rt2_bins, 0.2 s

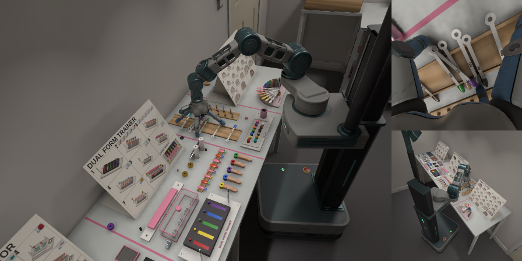R 585 -24 799, 0 0 -100, -8 -100 0, 139, tips 0 -79 158, 124 0 138, 0 79 158, -124 0 138. Base. Camera 405 1003 1721, 15 -72 -68, -99 -11 -10

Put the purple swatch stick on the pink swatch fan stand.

0 128 128 128 128 128 128 50 128 128 128 128 128 128 128 128 128 128 128 128 128 128 128
